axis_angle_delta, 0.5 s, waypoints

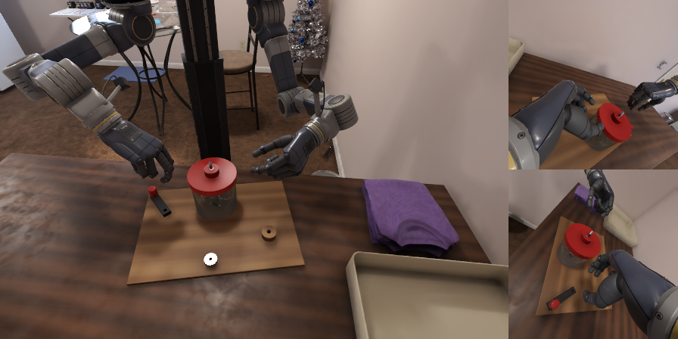R 528 -207 147, 1 0 -100, 55 84 0, 38, tips 15 20 124, 24 73 125, 6 73 125, -10 40 66, -22 39 60. L 582 23 171, -32 -85 -41, -93 36 -1, 25, tips 14 -19 124, 15 -74 125, 6 -44 74, -10 -40 66, -21 -39 60. Base. Camera 1004 -111 556, -70 21 -68, 29 96 0

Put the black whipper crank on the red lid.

right position: -0.2 -0.9 -4.2; rotation: 0.00 0.01 1.00 33.7; gripper: 3.8; thumb: 0.0 0.0 0.0; index: 0.0 0.0 0.0; middle: 0.0 0.0 0.0; ring: 0.0 0.0 0.1; little: 0.0 -0.1 -0.1
left position: 0.0 0.0 0.0; gripper: 2.5; thumb: 0.0 0.0 0.0; index: 0.0 0.0 0.0; middle: 0.0 0.0 0.0; ring: 0.0 0.0 0.0; little: 0.0 0.0 0.0
base: 0.0 0.0 0.0
